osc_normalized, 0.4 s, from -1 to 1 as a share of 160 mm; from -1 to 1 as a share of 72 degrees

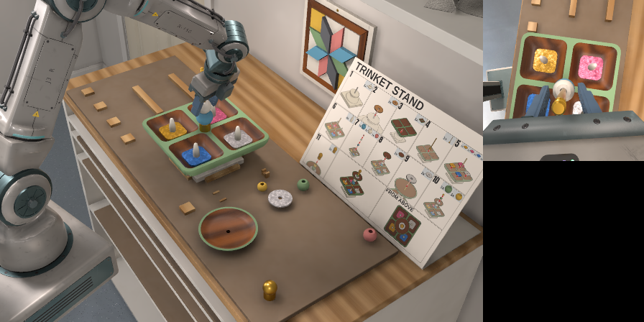R 551 -31 180, 3 40 -92, 100 -6 1, 47. Base. Camera -283 -844 995, 58 49 -65, 64 -77 0

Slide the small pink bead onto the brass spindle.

[-0.002, -0.146, 0.148, 0.001, 0.000, -0.027, 0.14, 0.000, 0.000, 0.000]
